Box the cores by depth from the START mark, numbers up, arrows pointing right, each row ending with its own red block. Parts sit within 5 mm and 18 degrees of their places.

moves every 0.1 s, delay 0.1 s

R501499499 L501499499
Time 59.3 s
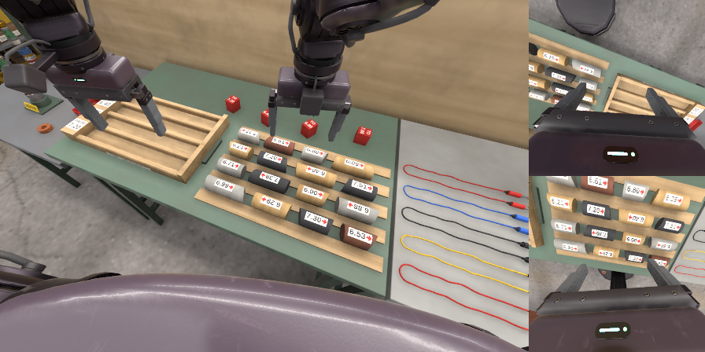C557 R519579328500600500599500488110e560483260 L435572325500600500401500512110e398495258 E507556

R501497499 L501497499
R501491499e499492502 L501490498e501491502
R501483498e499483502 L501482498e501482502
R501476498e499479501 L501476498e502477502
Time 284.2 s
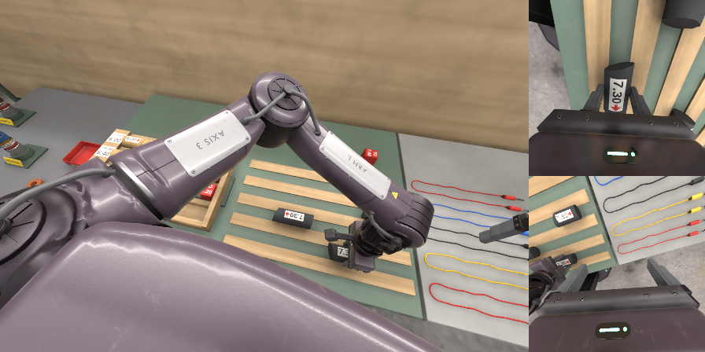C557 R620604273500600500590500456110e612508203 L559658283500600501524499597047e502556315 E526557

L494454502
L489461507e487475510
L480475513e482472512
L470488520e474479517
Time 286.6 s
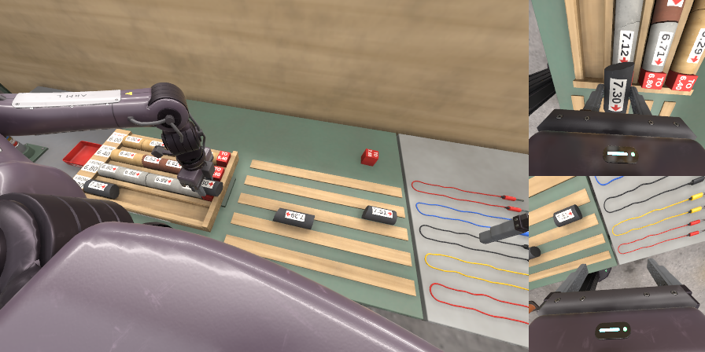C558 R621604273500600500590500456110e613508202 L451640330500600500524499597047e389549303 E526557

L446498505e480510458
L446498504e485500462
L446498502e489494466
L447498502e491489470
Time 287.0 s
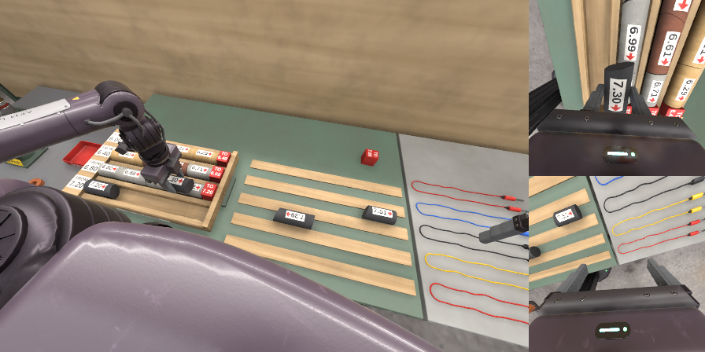C558 R621604273500600500590500456110e613508203 L428640333501600500524500597047e379555283 E526557

Re500500503 L447498500e495484474
L446498498e497480477
L447498497e499477482
L449498497e501478488
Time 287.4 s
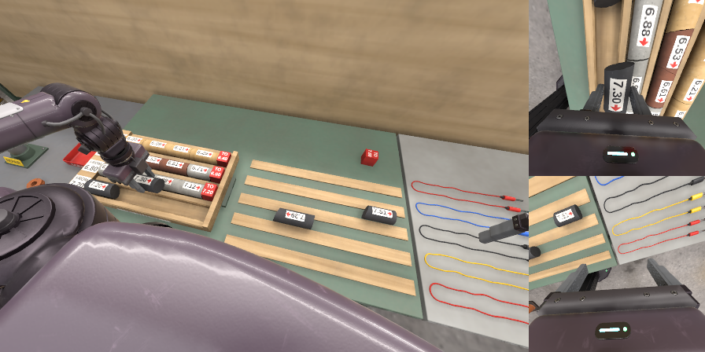C557 R621604273500600500590500456110e614508203 L404640333501600500524500597047e377549270 E526557

L455499496e501488491
L464500496e500495492
L476501496e500499496
L487500497
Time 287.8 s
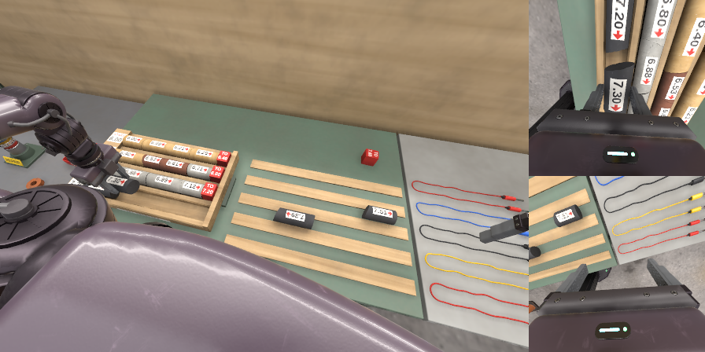C557 R621603274500600500590500456110e614508203 L385641332500600500524499597047e377542264 E526557

L496499498
L500498498
hold
hold
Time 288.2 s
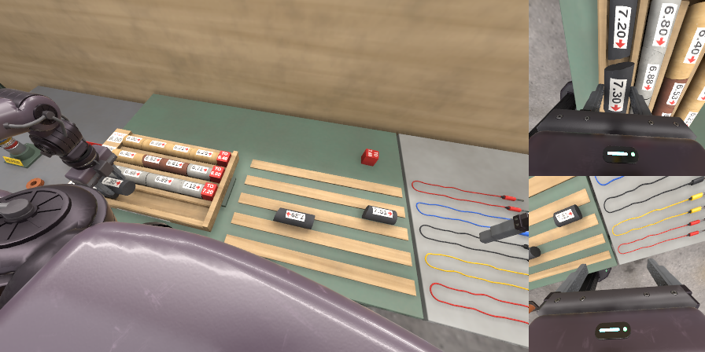C557 R621603274500600500590500456110e614508203 L383641331500600500524499597047e377542264 E526557

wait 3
L502498498
hold
hold
L501497498
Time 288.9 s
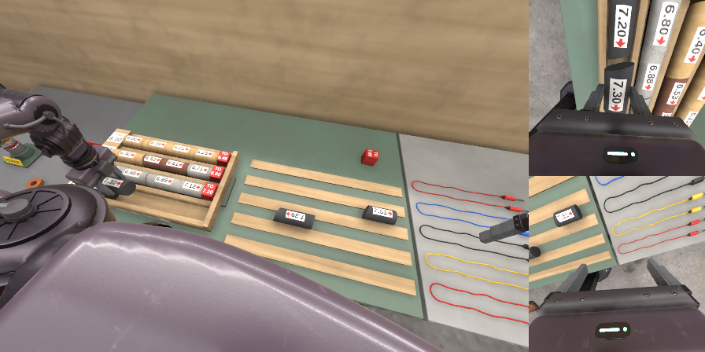C557 R621603274500600500590500456110e614508203 L383641331500600500524500597047e377542264 E526557

hold
L501498499
L501503499
L501509499
L500514499
L500517500
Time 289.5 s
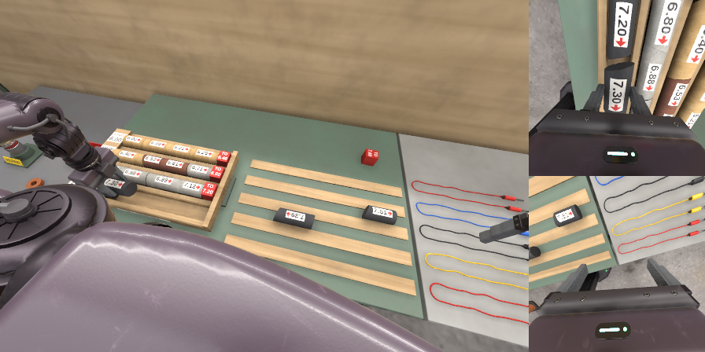C557 R621603274500600500590500456110e614508203 L384644331500600500524500597047e377542265 E526557

L500518499
L500517498
L499512498
L499508499
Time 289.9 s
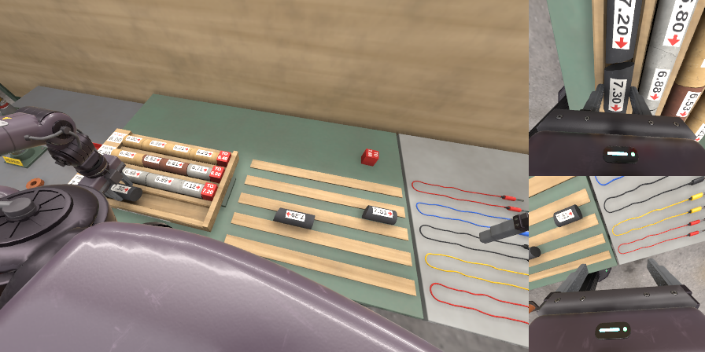C558 R621603274500600500590500456110e614508203 L383653331500600500524500597047e377543269 E526557

L499505499
L499503499
L499500499
hold
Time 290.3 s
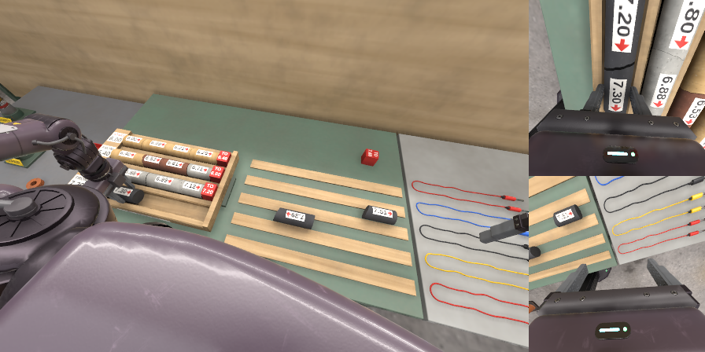C558 R621603273500600500590500456110e614508203 L383656332500600500524499597047e377544271 E526557

L500498499
hold
hold
L500499499500499500516
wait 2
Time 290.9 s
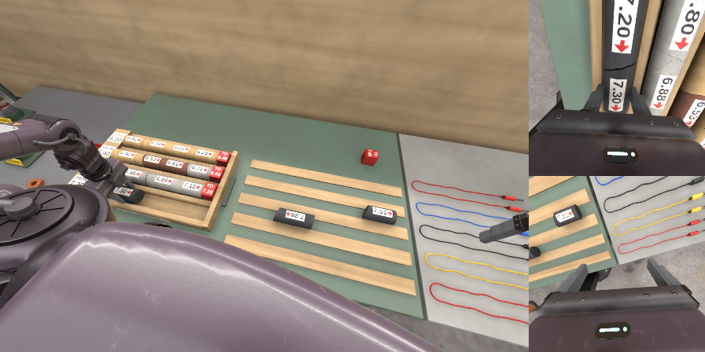C557 R621604274500600500590500456110e613508203 L382656332500600500523500597047e377544271 E526557

hold
hold
hold
L501496499
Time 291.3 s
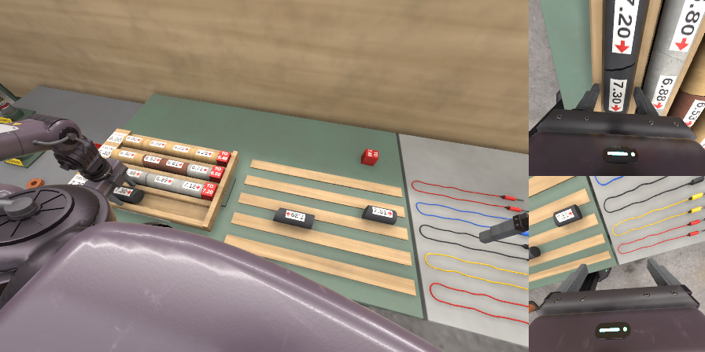C557 R621603274500600500590500456110e614508203 L382656332500600500523500597063e377544271 E526557

L501490499
L501480498500501500500
L502468498e499498487
L507467499500504500500
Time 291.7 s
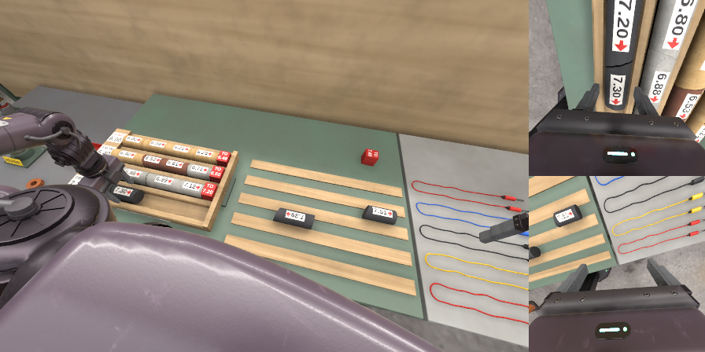C558 R621604274500600500590500456110e614508203 L382650332500600500524500597063e377543269 E526557

L515478500500509500500
L524490501499515500500
L534497503500521500500
L542500502500526500500
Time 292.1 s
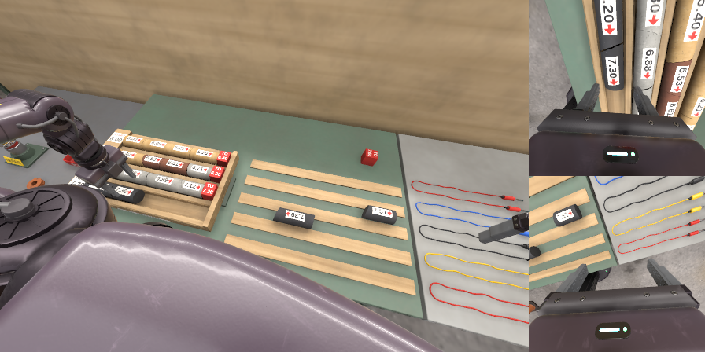C557 R621604274500600500590500456110e614508203 L390642333500600500540500592063e377542267 E526557

L546499501500528500500
L546499500500528500500e502509519
L546499499500529500500
L547499499500529500500
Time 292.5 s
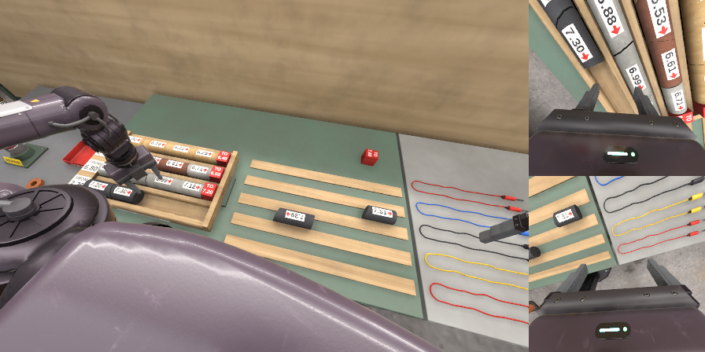C557 R621604274500600500590500456110e613508203 L410642333500600500575500567063e377543273 E526557

L547500498500529500500
L547500497500529499500
L546499496500529499500
L545499495500529500500
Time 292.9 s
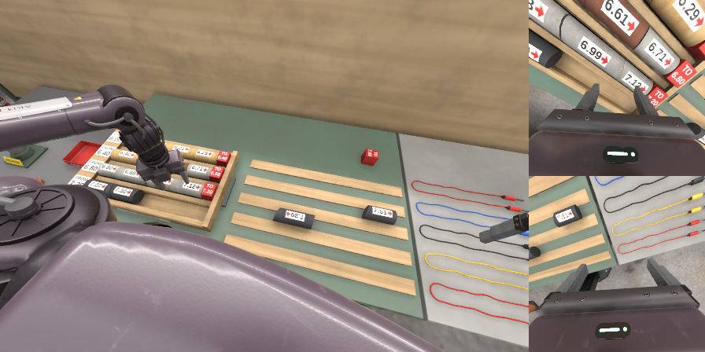C557 R621603274500600500590500456110e613508203 L431642333500600500596500527063e380547284 E526557

L546499495500528500500
L546499494500528500500
L546500494500529500500
L546500493500529500500
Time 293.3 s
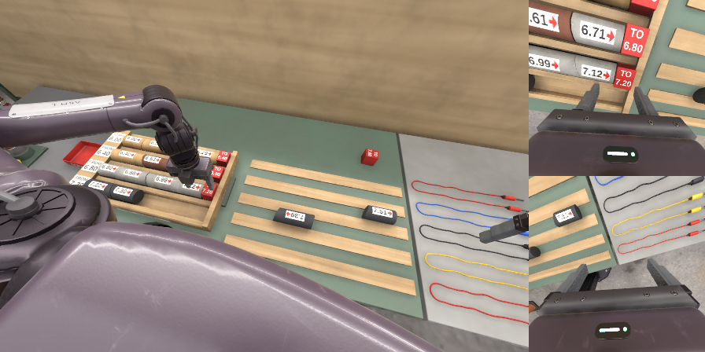C557 R621603273500600500590500456110e613508203 L451642331500600500599500483063e386553299 E526557

L545499492500529500500e531510537
L546499491500529499500e535504536
L545499490500528499500e537499534
L545500489500528500500e542495534
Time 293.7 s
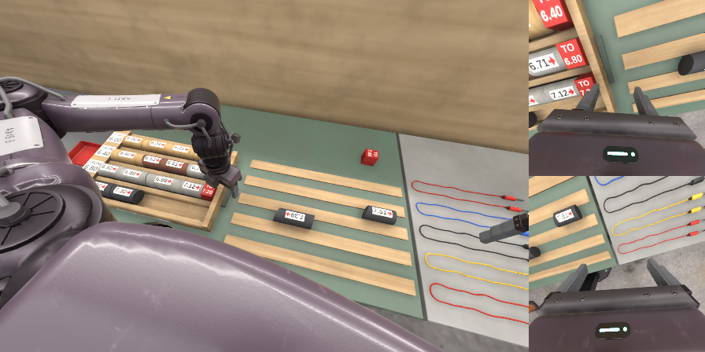C558 R621604273500600500590500456110e613508202 L472642328500600500581500442063e400558315 E526557

L545499489500529500500e547488532
L544499488500529500500e551480529
L544499487500529500500e554475524
L543500486500528500500e557476518
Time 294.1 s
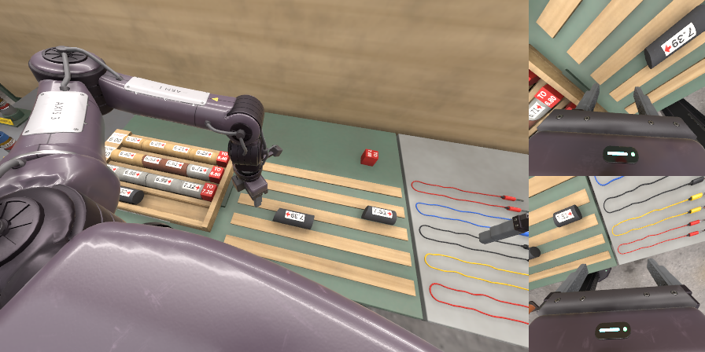C558 R621604273500600500590500456110e613507202 L492642323499600500548500412063e420552329 E526557

L543501485500528499500e555482512
L542504485500528499500e552495507
L542505485500528499500
L537507486499526500500
